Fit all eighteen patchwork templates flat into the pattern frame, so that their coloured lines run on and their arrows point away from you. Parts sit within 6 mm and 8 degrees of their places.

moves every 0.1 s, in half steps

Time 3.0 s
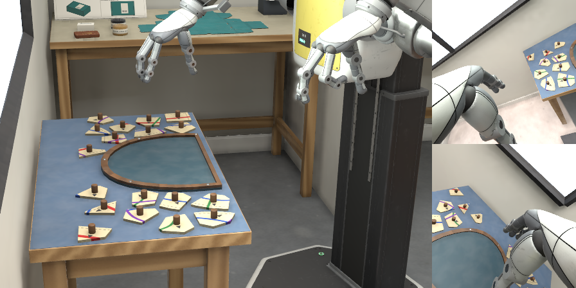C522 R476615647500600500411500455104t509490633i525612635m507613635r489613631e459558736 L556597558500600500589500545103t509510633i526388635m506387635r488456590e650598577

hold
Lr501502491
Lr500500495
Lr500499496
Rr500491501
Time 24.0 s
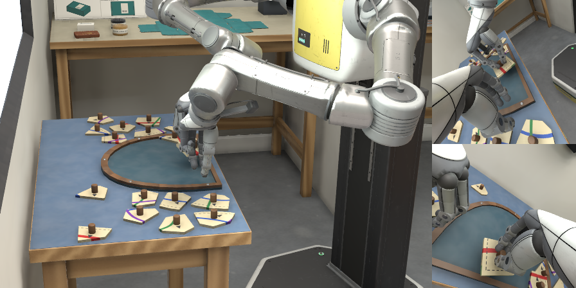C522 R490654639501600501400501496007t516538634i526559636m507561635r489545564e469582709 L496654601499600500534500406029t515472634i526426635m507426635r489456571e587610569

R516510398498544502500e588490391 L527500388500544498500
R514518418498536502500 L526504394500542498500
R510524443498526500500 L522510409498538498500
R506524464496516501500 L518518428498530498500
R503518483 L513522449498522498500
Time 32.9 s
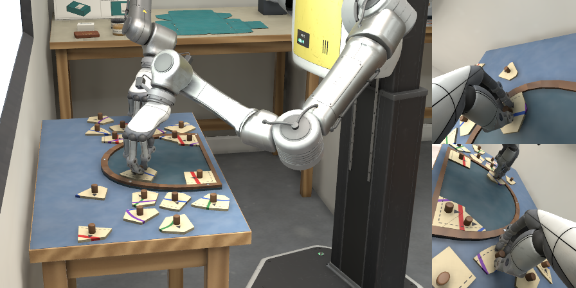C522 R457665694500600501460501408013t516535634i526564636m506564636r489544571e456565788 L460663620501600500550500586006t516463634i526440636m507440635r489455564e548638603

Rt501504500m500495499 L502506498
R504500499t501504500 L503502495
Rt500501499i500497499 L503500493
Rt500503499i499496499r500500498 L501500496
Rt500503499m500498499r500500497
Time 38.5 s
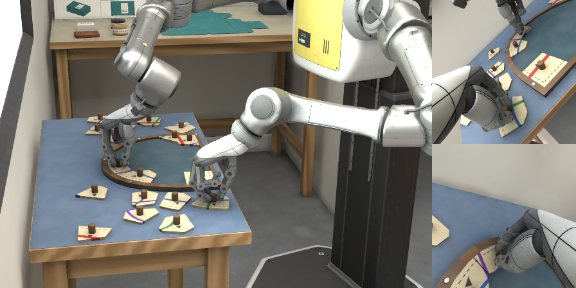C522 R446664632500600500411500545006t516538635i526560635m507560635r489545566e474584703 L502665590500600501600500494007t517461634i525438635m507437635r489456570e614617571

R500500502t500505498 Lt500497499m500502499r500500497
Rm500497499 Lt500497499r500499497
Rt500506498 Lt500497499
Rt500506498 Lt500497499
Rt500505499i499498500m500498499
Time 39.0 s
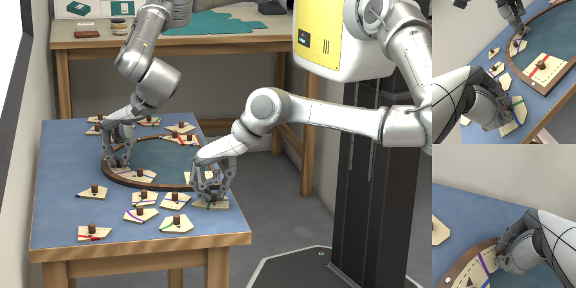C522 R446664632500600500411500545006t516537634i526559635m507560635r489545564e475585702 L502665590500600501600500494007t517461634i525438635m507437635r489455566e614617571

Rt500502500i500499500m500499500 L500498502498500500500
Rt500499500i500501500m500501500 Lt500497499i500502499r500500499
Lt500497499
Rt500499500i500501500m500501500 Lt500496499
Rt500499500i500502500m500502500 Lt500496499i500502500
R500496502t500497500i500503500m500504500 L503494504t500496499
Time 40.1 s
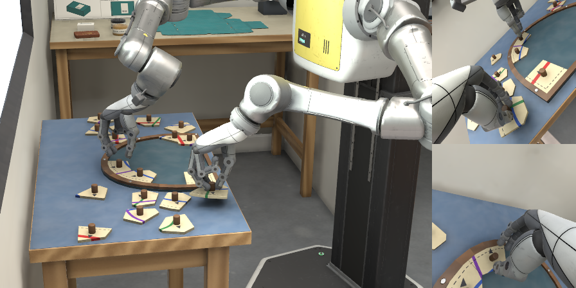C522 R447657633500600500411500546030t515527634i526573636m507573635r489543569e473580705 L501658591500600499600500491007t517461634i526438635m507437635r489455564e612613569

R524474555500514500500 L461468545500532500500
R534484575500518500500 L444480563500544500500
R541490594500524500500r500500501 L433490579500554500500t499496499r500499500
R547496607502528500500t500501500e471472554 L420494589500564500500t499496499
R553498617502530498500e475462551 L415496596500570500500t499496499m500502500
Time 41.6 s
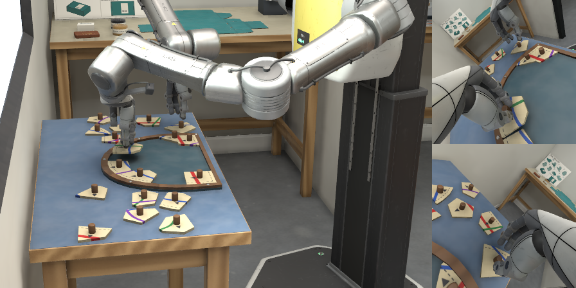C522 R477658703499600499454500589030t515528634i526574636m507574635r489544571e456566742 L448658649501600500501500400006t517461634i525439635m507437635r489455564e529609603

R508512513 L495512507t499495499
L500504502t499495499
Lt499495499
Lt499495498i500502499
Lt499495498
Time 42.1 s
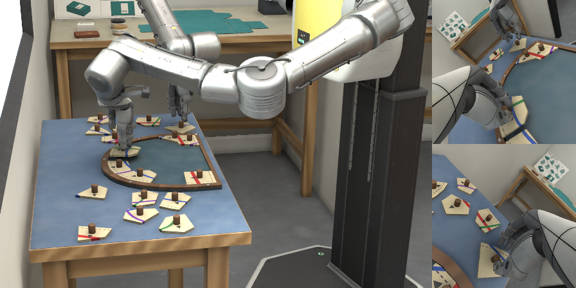C522 R478660704500600500455500589030t515528634i526574636m507574635r489544571e455567743 L447660650499600499498499400006t517461634i525439635m507437635r489455564e528610604

Lt499495498
R502500500 L504498499t499495499
R502500498 L504498497t499495499
Lt499495499
Lt499495499
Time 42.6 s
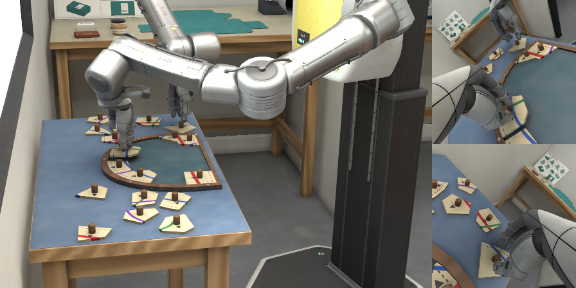C522 R478660704500600500455500589030t515528634i526574636m507574635r489544571e455567742 L447660649499600499498499400006t517461634i526439635m507437635r489455564e528610604

Lt499495498
Lt499495498
R504504501t501504500i499496500m500497500 Lt499495498
R506514501t501505500i499494500m500495500 L502500502502502498500t499495499
R508520499t501505500m500495500 L502504502t499495499
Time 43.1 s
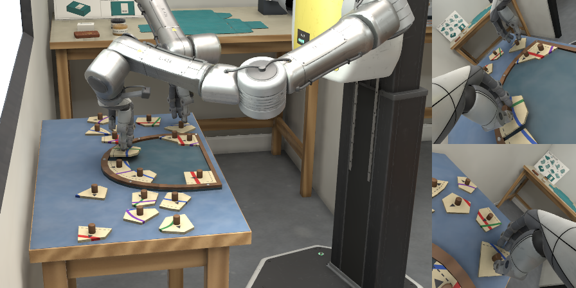C522 R478661704500600500455500589024t515531634i525571636m507571635r489544571e455568742 L447660649500600500498500400006t517461634i526439635m507437635r489455564e528610605

R504520499t501504500i500494500m500495500 L500512502t499495499
R502516500t501504500i500495500m500495500 L502514500t499495498
R502510502t501504500i500494500m500495500 L502510500t499495498
R502504502t501504500i500495500m500495500 L500504498t499495498i500501500
Rt501504500m500496500 L495502497t499495499
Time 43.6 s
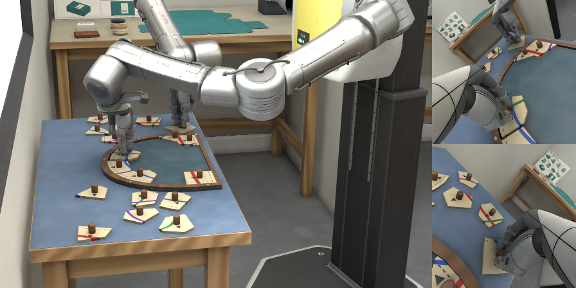C522 R479665704500600500455500589010t516537634i525563636m507563635r489544571e455571741 L447663649501600500497500400006t517461634i526438635m507437635r489455564e527611606

Rt500503499i500498499m500498499r500500499 L493500497t499495499
Rt500504499i500498499r500500497 L498500500t499497499
Rt500505499i500496499m500498499 Lt499497499r500501501
Rr500500497 Lt499497499
R502498500t500504499i499496499r500501497 Lt499496499
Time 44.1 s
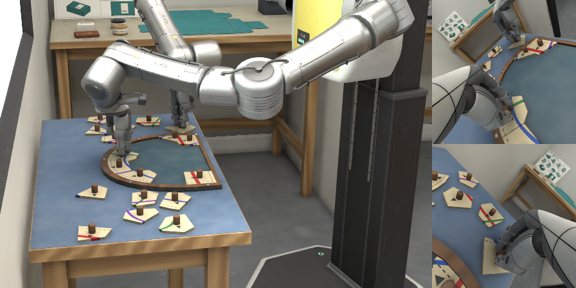C522 R479665704500600500455500589007t517538634i526561636m507562635r489544568e455571741 L446664649500600500497500400007t517461634i526438635m507437635r489455565e526611607

Lt499496499
Lt499496499
R502490502 Lt500498500m500501500
R502476502t500505498r500500499 Lt500501500i500501500m500501500
R502464498500498500500 Li500499500m500499500
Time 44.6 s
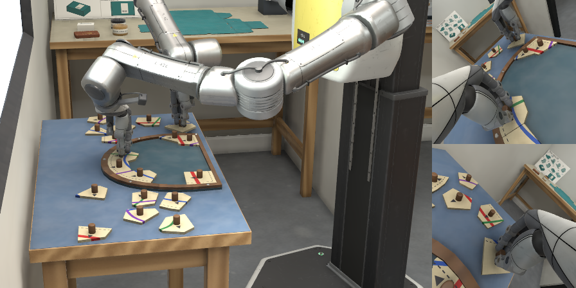C522 R479663704500600500455500589007t516538634i526561636m507561635r489545566e455570741 L446664649500600500497500400007t517461634i526438635m507437636r489455565e527611607

R503456491500494500500r500500499 L502498500500500502500
R502456479500484500500t500505499 Lt500501500i500498500m500498500
R502464467500474500500r500500499 Li500498500m500498500
R499476449500460500500 L502492502t499505500i500494500m500495500
R498486433500448500500t500506499 L502480502t499508500i500491500m500492500r500501503
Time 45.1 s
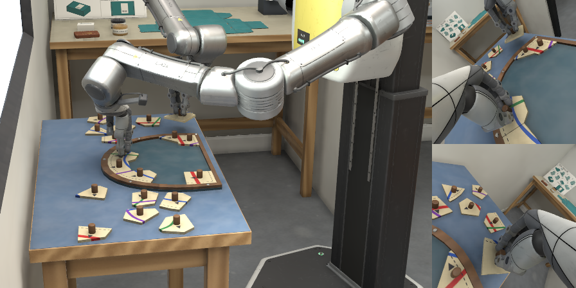C522 R479654697500600500440500580007t517538634i526561636m507561635r489545565e457563738 L446663649500600500497500400012t516464634i526435635m507434636r489455565e527611606

R498492419500436500500 L504466497500498500500t499508500i500491500m500492500r500501505
R500498411500430500500 L506458489t499506500r500501505
R500498407498426502500 L510460474500496500500
R500498407498424502500e521478460 L513468457500492500500r500500502
R500498407498424500500 L517480436500488500500i499500500
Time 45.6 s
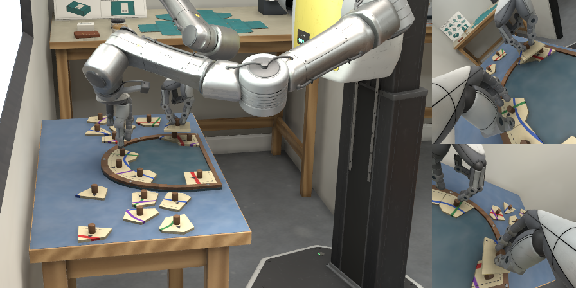C522 R478654675500600501405500530007t517539635i526561636m507562635r489545564e463558725 L447655644500600500500500400029t515472634i526426635m507426636r489457570e529608601

R500498407498424500500 L523488415500484500500
R497498405496424501500 L527494398500480500500
R498498407496424501500 L529498387500478500500e548492449
R498496407498426500500 L530498383500478498500
R498496407498424498500 L532498381500478498500
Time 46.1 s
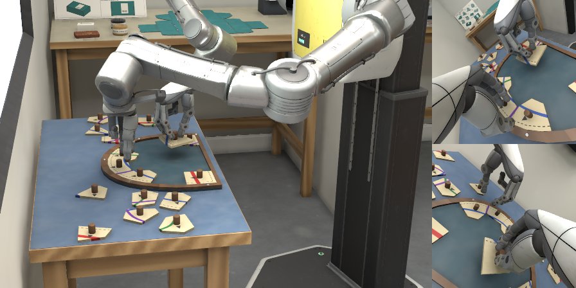C522 R478654650500600502406500465007t517539635i526561636m507562635r489545564e465555721 L454654617500600500518500402030t515472634i525426635m507426636r489457571e542606588

R498498407496424499500 L532498381500478500500
R496498409496424499500 L532500381500476500500
R498500411496428499500 L530500385500478500500
R498504417496432499500 L529504391498480500500e525486479
R497512427496440499500 L526510406498482498500
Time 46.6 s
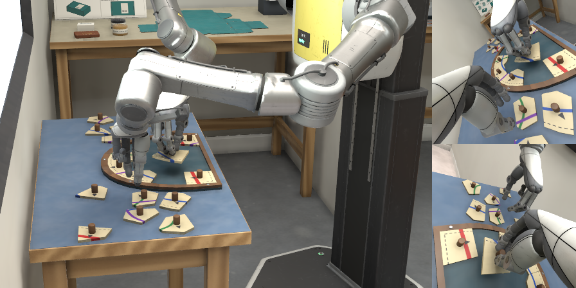C522 R478654629500600502441501419007t517539635i526561636m507562635r489545564e466559718 L461654590500600501535501406030t515472634i525426635m507426636r489457571e553605580

R498518441496450499500 L519516425498486498500
R497524460496464499500 L515522449498490500500
R497524474496478499500 L509522470498494500500
R498518488496490499500 L507514484498496500500
R502508498496496499500
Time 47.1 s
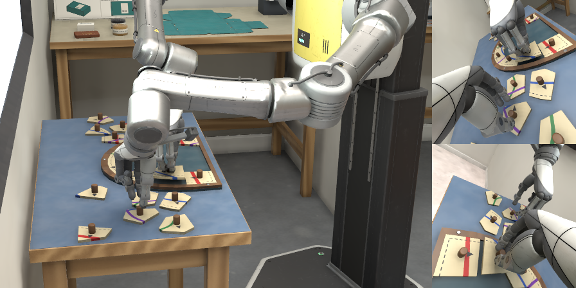C522 R477659616500600501472501404007t517539635i526561636m507562635r489545564e466569716 L465659574500600501544500410030t515472634i525426635m507426636r489457571e555605579

hold
L501498504500500500500
hold
L501498504
hold
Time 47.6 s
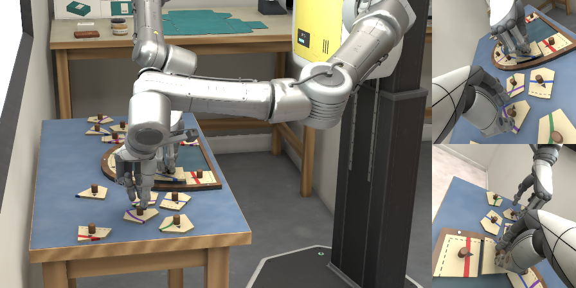C522 R477660616500600500473500404007t517539635i526561636m507562635r489545564e465570716 L465660573500600500544500410030t515472634i525426635m507426636r489457571e555605579

hold
R503496506
hold
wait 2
R501502504500498500500 L501508504t501496500i500503500m500504500
R501506506502496502500 L499518504t501495500i500505500m500506500
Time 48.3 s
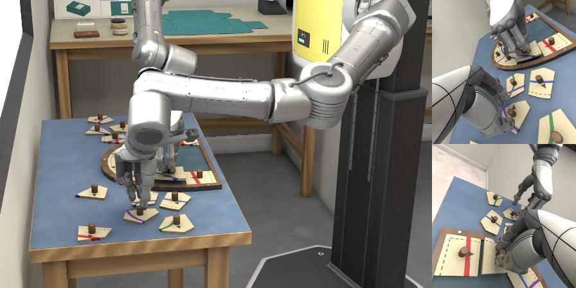C522 R477660616500600500473500404007t517539635i526561636m507562635r489545564e465570716 L465660573500600500544500410028t515472634i525427635m507427636r489457571e555605579

R501512506t500506498i499496499r500501499 L499522504t501495500
R503514504500500500500 L501518504t501496500i500505500m500506500
R502512502 L503512504498500500500t501496500i500505500m500506500
R502508502 L503504504t501496500i500505500m500506500
R502504500 L501500504t501496500i500505500m500504500
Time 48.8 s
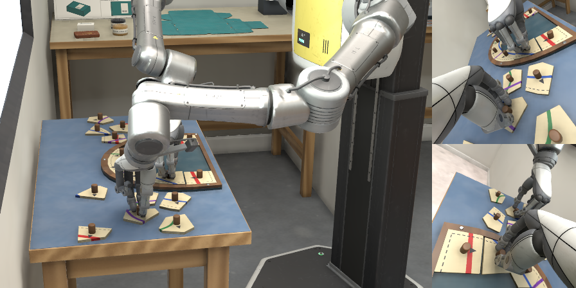C522 R477663616500600501474500403007t517539634i526561636m507562635r489545563e465572716 L465665574500600500544500410012t516464634i525435635m507437636r489457571e554608580

R502500498 Lt501496500i500504500
R502500500 Lt500499500i500501500m499502499
Lt500497498i500501499m499503498r500500498
Lr500500497
Lt500495499i500502499m500504499r500500497
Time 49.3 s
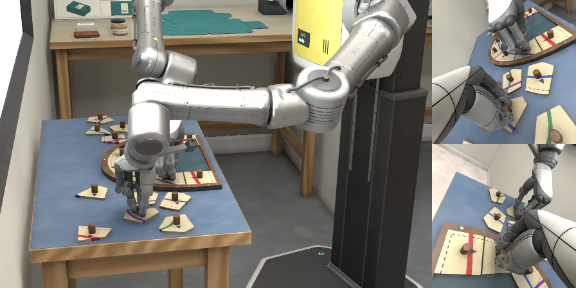C522 R477664616500600500474500403007t517539634i526561636m507561635r489545563e466573715 L465665574500600500544500410007t516462633i525438635m506439635r489457569e554608580

Lt500496500m500503500r500500497
Lt500496500r500499498
Lt500496499i499502500r500499498
Lt500496499
L503496504
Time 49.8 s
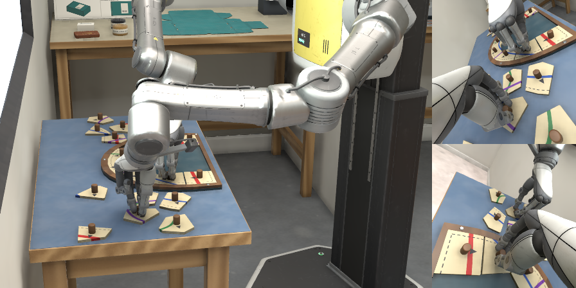C522 R477664616500600500474500403007t517539634i526561636m507561635r489545563e466573715 L465665574500600500544500410006t516462634i525438635m506440636r489456566e554608580

hold
L501496504
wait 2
Lt499496499
Rt500503499i500498499m500499500 Lt499496499
Rt500499500i500499500m500499500 Lt499496499
Ri500501500m500501500 L503490504t499496499
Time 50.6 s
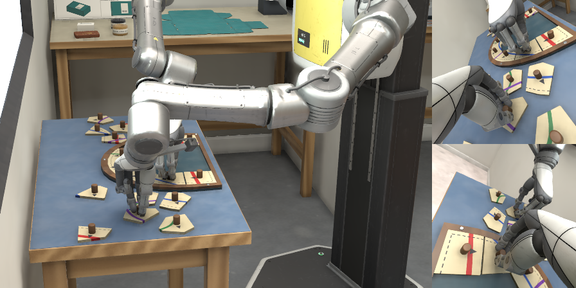C522 R477664616500600500474500403007t516538634i526561636m507562635r489545563e466573715 L465665574500600500544500410006t516462634i525438635m506440636r489456566e554608580

L503474504t499496499
Rt500499500i500502500m500502500 L501460506500498500500t499496499
Rt500499500m500502500 L502452510500494500500t499496499m500502499
R500492502t499495500i500506500m500505500 L502456520500484500500t499496499
R502478502t499492500i499509500m500508500r500499504 L500464533500474500500t499496499e529492481
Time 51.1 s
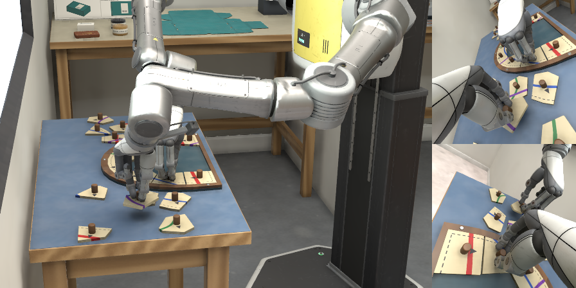C522 R477664616500600500474500403013t516536634i526564636m507565635r489545563e466573715 L465657576500600500549500413006t516462634i525438635m506440636r489456566e557605577

R501466506t499491500i500510500m500509500r500499505 L499476549500462500500t499496498
R500458514t499495499r500499506 L497486563500452500500t499495498i500503499r500500499
R497462531r500499504 L499494575502442500500t499495498
R492468548500502500500e486468535 L497496584502434502500t499495499
R488480569500504498500i500500499 L498498590500430502500t498495499r500499499
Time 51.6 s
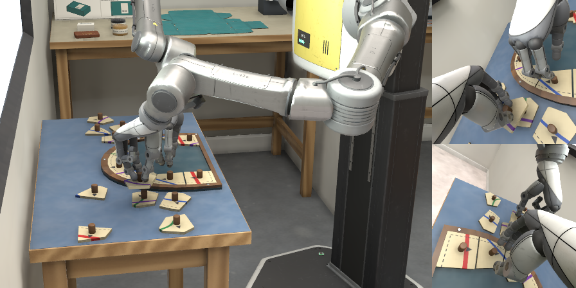C522 R476655621500600500474500404030t515528634i526574636m507573635r489544570e463565721 L464653591501600500582499443006t517462634i526438635m507440636r489456565e569606572

R483488590500504498500r500500501 L496500594500430502500t498495499
R479496609500504500500t500500501 L496500592500430502500t498495499e491550520
R477498620500504500500 L494500592500430502500t498495498r500500499e471562533
R477500624502506500500 L494498590500430502500t498495498
R478500626 L494498590498430502500t498495498
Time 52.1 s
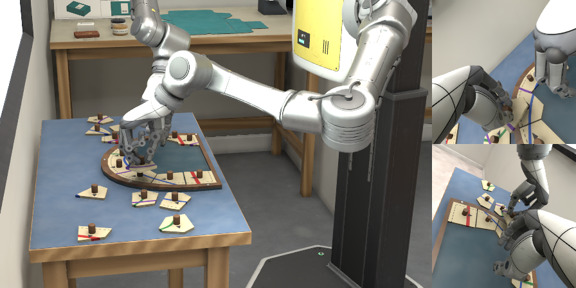C522 R470654647500600499470499405030t515528634i526574635m507574635r489544571e456558744 L462653614501600501600499501006t517462634i526438635m507440636r489455564e567618577

R478500626502506500500 L495502586498432500500t498495499
R476500628502506500500 L496506582498436500500t498495499
R476502628502506498500 L496512572498444498500t498495499
R476500628502504498500e512482612 L496518560498454498500t498495498
R478500626502504500500 L499524541498466498500t498495498
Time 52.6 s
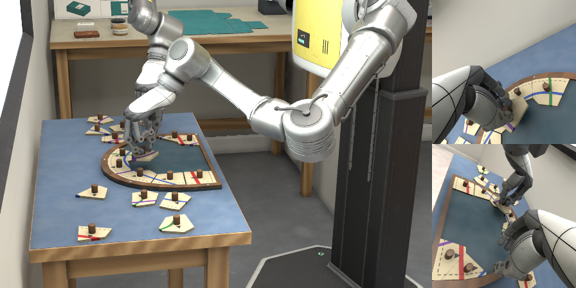C522 R463654679500600499465499406030t515528634i526574635m507574635r489544571e456555774 L460656632500600501586500551006t517462634i526438635m507440636r489455563e551629593

R477500624502506500500 L501526526498478498500t498495498
R479504620 L502520514t498495499
R479506613502504500500 L501510506500496500500t498495499i499503499
R483512598502504500500 L502502500t498495499
R488520579502504500500 Lt498495499
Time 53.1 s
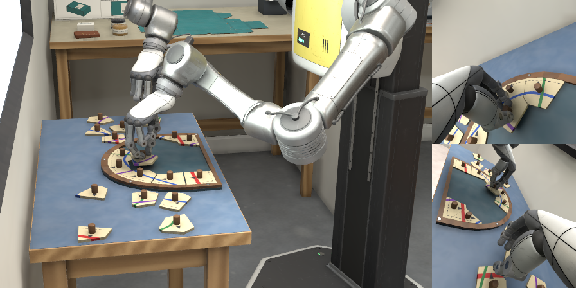C522 R457655709500600499461499408030t515528634i526574635m507574635r489544571e464553801 L460660636500600500580500560006t517462634i525438635m507440636r489455563e548633598

R492524556 Lt498495498
R496524535502502500500 Lt498495498
R499516518 Lt498495498
R501506506 Lt498495499
Lt498495499
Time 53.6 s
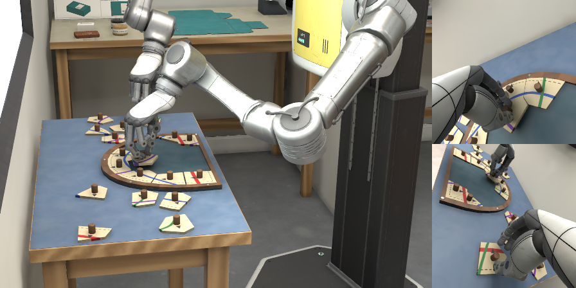C522 R455660717500600500460500408030t515528634i526574635m507574635r489544571e466554808 L460660636500600500580500560006t517462634i525438635m507440636r489455563e548633598

Lt498495499
Lt498495498
Lt498495498
R504500497 Lt498495498
R503500493e493496485 L504500497t498495499
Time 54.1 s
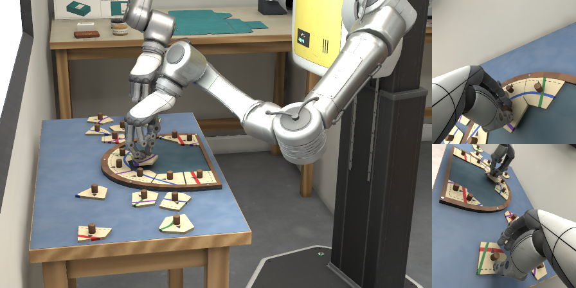C522 R455660717500600500460500408030t515528634i526574635m507574635r489544571e466554807 L460660636500600500580500560006t517462634i525438635m507440636r489455563e548633598

L503500495t498495499
Lt498495499
R504498499 Lt498495498
Lt498495498
Rt500501500 Lt498495498
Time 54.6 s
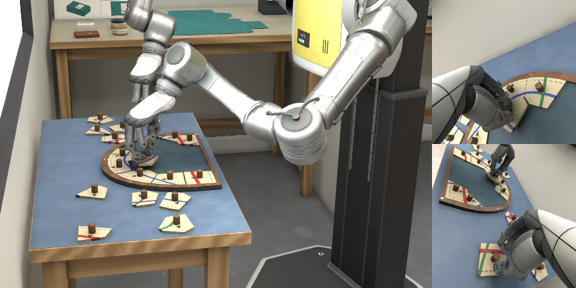C522 R455660717500600500460500408030t515528634i526574635m507574635r489544571e466554806 L460660636500600500580500560006t517462634i525438635m507440636r489455563e549633598

R504504499t501505500i500497500m500496500 L502500500t498495499
R506514501t501506500i500496500m500495500 L502502500t498495499
R504522501t501505500m500495500 L502508500498498500500t498495499
R504522501t501505500i500496500m500495500 L502514500t498495499
R502514500t501504500i500496500m500495500 L502514500t498495498
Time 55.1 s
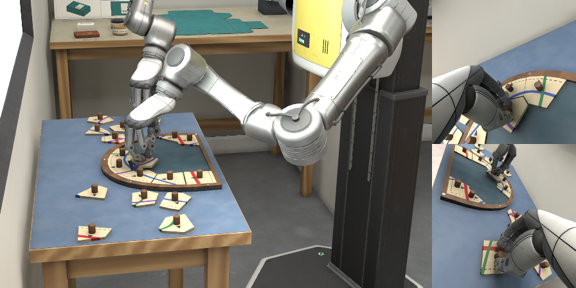C522 R455664717500600500460500408018t516535634i526569635m507568635r489544571e465557806 L460662636500600499580500561006t516462634i525438635m507440636r489455563e549634598

R504508499t501504500i500496500m500495500 L502510498t498495498
Rt501504500i500496500m500495500 L497504496t498495498
Ri500496500 L493502497t498495499
Rt500500499i500496500m500499500 L494500499t498495499
Rt500502499i499500500m500498499 L498500498t498495499
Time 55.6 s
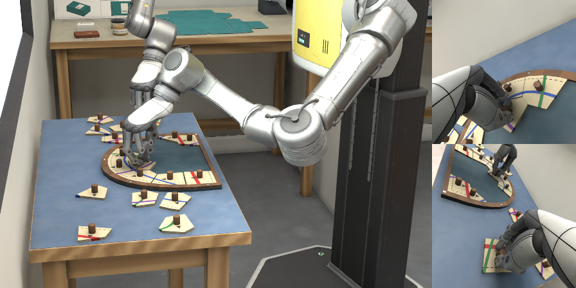C522 R455665717500600500460500408009t516538635i526563635m507563636r489544571e464558806 L459664635500600499579500561006t516462634i525438635m507440635r489455563e549634599

Rt501507498i499500499m499496498r500500498 L500500500500498502500t498495498
Rr500500497 L502498500t498494498
Rt500506499r500500497 Lt498494498
Rt500503499i500499500m500497499r500500497 Lt498494498
Rt500502499r500500497 Lt498495499
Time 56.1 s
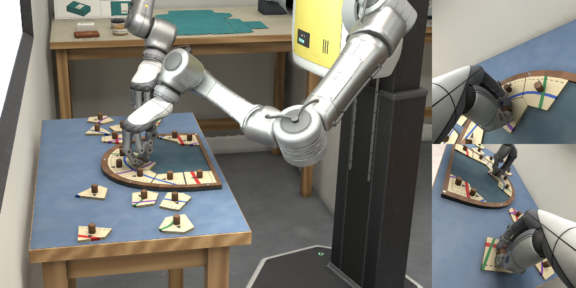C522 R456665717500600500460500408007t517540634i525564635m506562635r489544568e464558806 L458664635500600499579501561006t516462634i525439635m507440635r489455563e549635599

R502488498t500503499r500501497 L502500500502500498500t499498500i500501500m500501500
R502474498t500503499 Lt500501500i500499500m500499500
R505460495500502500500t500503499
R510454488502506500500 L502498500i500499500
R515458471502512500500 Lt500501500i500499500m500498500
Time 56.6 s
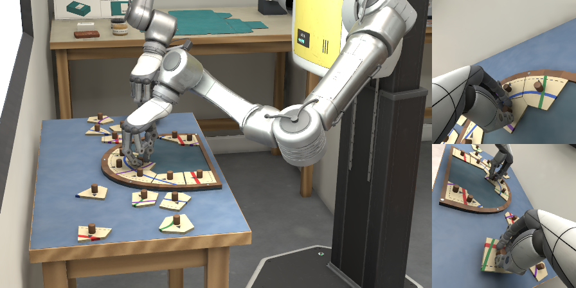C522 R456658716500600500458500409008t517539634i525564635m507562635r489545565e466554807 L458664635501600500579499561009t516464634i525438635m507439635r489455563e548634599

R522466453500520500500 Lt500502500i500498500m500497500
R531478432500530500500t500504499 L502490500t499506500i500494500m500492500r500500501
R538488414500540500500t500505499i500499500e453530407 L502476500t499508500i500491500m500489500r500501504e493484493
R545494397500546502500t500505499r500500499e446536367 L501464494500502500500t499507500i500491500m500490500r500501506
R549496386500550502500t499504499e449540340 L499460484r500501505
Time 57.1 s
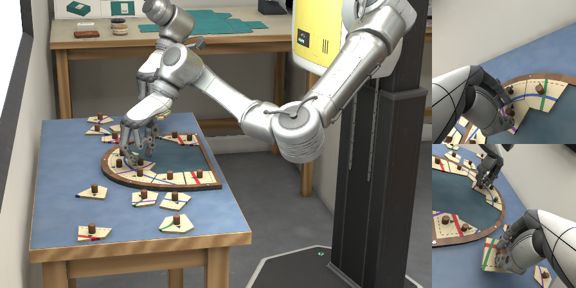C522 R462654701501600500438501422007t517540634i525564635m507562635r489545565e458559790 L458661635501600500579500561024t515470634i525431635m507430635r489456566e547632598

R552498381500552502500t499504499e462540320 L496464466500506500500t500501500m500498500r500501504
R552498383500554502500t499504499 L493470448500510500500
R552500383500554502500t499504499i499498499 L488480423500516502500
R552498383500552502500t499504499 L485488401500520502500
R552498381500552502500t499504499 L481494383502522500500
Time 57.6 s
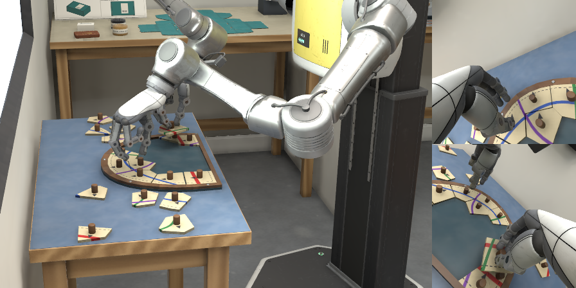C522 R476654669501600500407501463007t517540634i525563635m507562635r489545564e455569745 L455654619501600500585500552030t515472634i525427635m507426635r489457571e552625589

R552500383500552502500t499505499i500499500 L478496376502524500500
R550504390500550502500t499505499 L477498370500526502500
R547506398500548502500t499505499 L477498368498526502500
R540514416500540502500t499504498i500498499m500496498 L477498368500524502500e517456471
R531520434498532500500t499504498 L475496370500524502500e503460481
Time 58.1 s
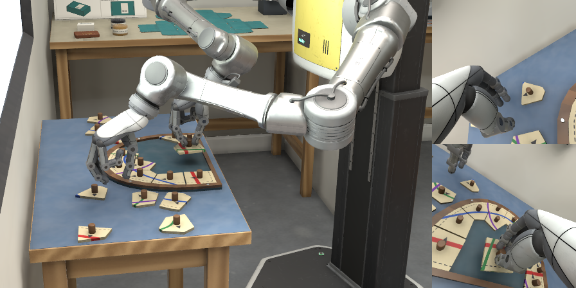C522 R488655641500600501400500505007t517540634i525563635m507562635r489545564e470578709 L450654586502600501595498532029t515472634i525427635m507426635r489457571e560615580

R521524456498522500500t499504498 L476500376501524504500e492464489
R512524476498514500500t499505499m500497499 L477504384499524504500
R506516489t499505499 L483510402498520502500
R502506498t499504499 L486518421498514502500
Rt499503499i499500500 L491522447498510502500
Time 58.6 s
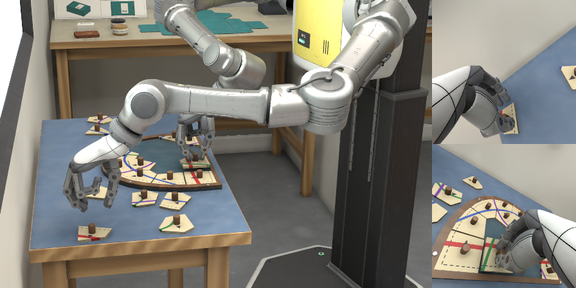C522 R491660634501600500401500517007t517540634i525563634m507562635r489545564e476583701 L445657558501600501599499514029t515472634i525427635m507426635r489457571e556608579

Rt499503499m500497499 L496522468498506500500
Rt499504499r500500501 L500514486
Rt499504499i500499500m500498499
Rt499504499 L502500502
Rt499503499
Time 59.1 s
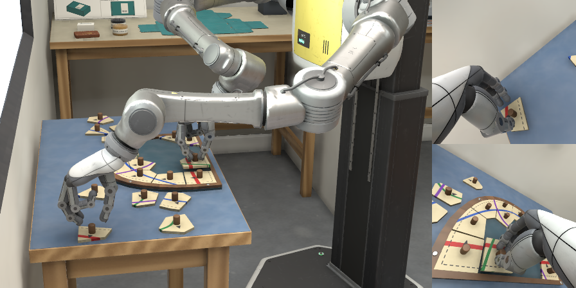C522 R491660634500600500401500517008t517539634i525564635m507562636r489545565e476583701 L444660554501600500599499511029t515472634i525427635m507426635r489457571e553608581

Rt499503499
Rt499503499m500497499
R501498504t499504499
R499498506t499504499 L499496508
Rt499504499
